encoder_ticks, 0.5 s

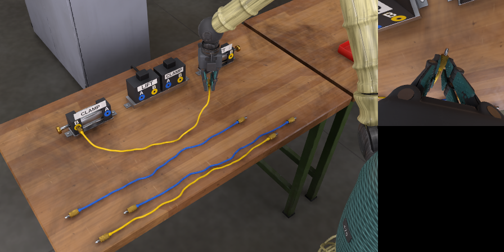R joints 164 30 -28 110 -25 -44 66, 551 -627 72, -1 0 -100, -100 -10 1, 14. Torso joints 508. Camera 617 561 1069, 0 -69 -72, -100 -1 1
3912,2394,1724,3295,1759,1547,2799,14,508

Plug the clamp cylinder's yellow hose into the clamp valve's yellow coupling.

3870,2467,1829,3235,1659,1504,2591,0,509
